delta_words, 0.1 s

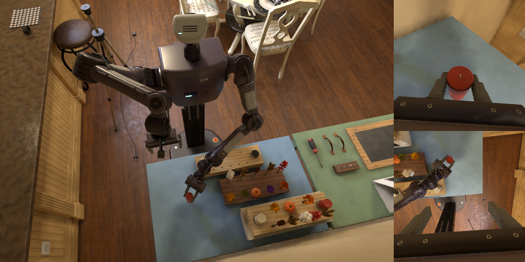R -154 910 390, 0 100 0, -98 0 -19, 110. L -80 1373 280, -41 65 -64, -84 0 54, 43. Base. Camera 1486, -2 89 46, 100 3 0

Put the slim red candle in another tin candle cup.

R right 1 away 1 tipaway 0 L right 32 up 19 away 36 tipaway 0 close 6 B500500500
